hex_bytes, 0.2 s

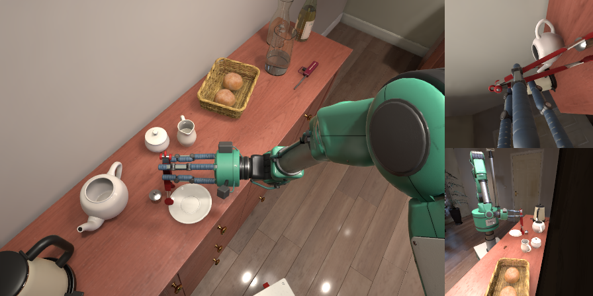R -111 701 398, -99 10 3, 11 90 43, 40. Camera 930, 5 83 56, 100 -6 0

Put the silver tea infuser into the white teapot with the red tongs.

8297B78337A77C4808B24
